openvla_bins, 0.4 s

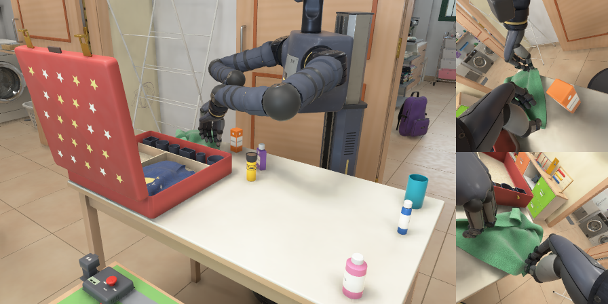R -70 -96 1510, 1 92 39, -100 2 -3, 0, tips 16 37 125, 21 51 126, 6 53 126, -13 47 122, -28 49 109. L -44 -41 1361, 0 92 38, 37 36 -86, 29, tips 15 -25 124, 21 -69 125, 4 -69 126, -13 -70 122, -27 -71 109. Base. Camera 533, 0 -92 -38

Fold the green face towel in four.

128 128 128 128 128 128 0 128 128 128 128 128 128 128 128 128 128 128 128 128 128 128 127 133 130 128 129 127 78 128 128 128 128 128 128 128 128 128 128 128 128 128 128 128 128 128 128
